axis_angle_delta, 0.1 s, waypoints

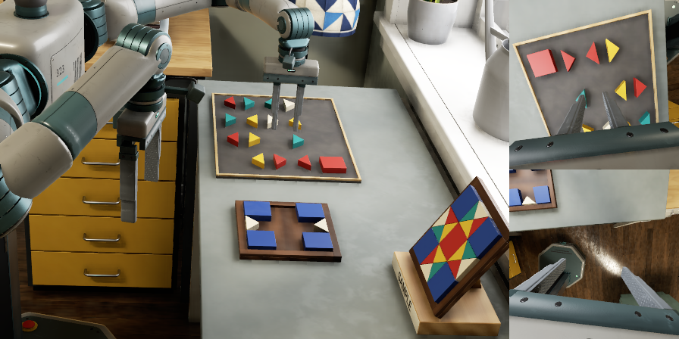R 380 -351 227, 0 0 -100, 0 -100 0, 128. L 555 330 66, 0 0 -100, -99 -15 0, 41. Camera 706 -1547 967, -10 87 -48, 98 16 8

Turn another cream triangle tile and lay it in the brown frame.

right position: 0.0 0.0 0.1; rotation: -0.21 -0.97 -0.08 0.1
left position: -2.2 6.6 -0.4; rotation: 0.14 0.02 0.99 4.2
